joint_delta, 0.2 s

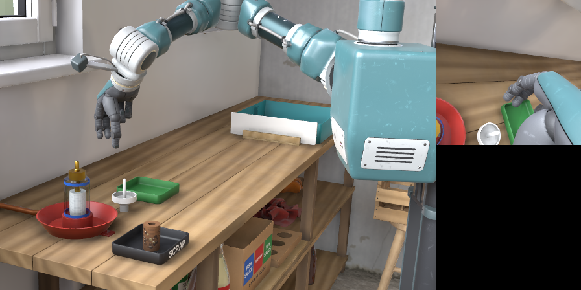R joints 117 38 -120 106 76 -94 126, 552 -195 179, 1 0 -100, 46 -89 1, 67, tips 14 6 124, 24 87 125, 6 88 125, -10 40 66, -21 39 59. Torso joints 623. Base. Camera 305 1106 502, 1 -97 -25, -100 -2 4

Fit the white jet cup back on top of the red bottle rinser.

R490581465581412559447501t500500500i500500500m500500500r500500499l500500499 B500500500
